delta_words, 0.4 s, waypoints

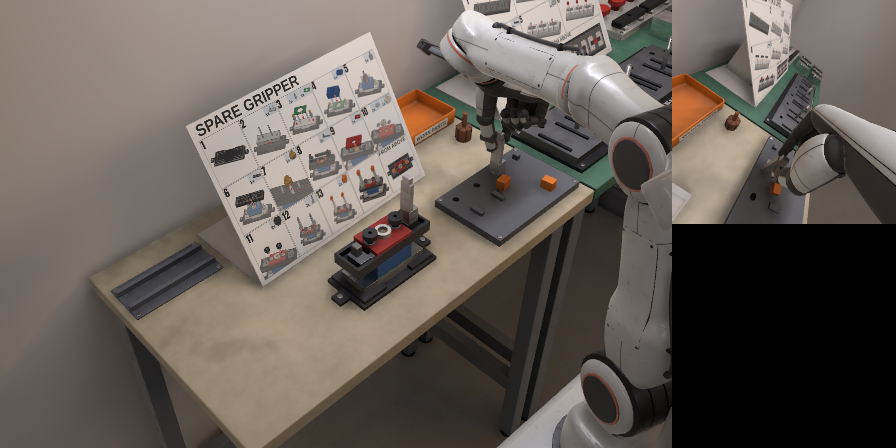R 275 841 1163, 0 100 0, 74 0 67, 6, tips 21 47 176, 22 87 178, 9 61 106, -14 57 94, -31 55 84. Base. Camera 942, -3 67 74, 100 4 0

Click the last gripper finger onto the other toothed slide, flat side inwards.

R down 2 cw 1 close 1t500502500i500497500m500501499r500500499l500500500 B500500500
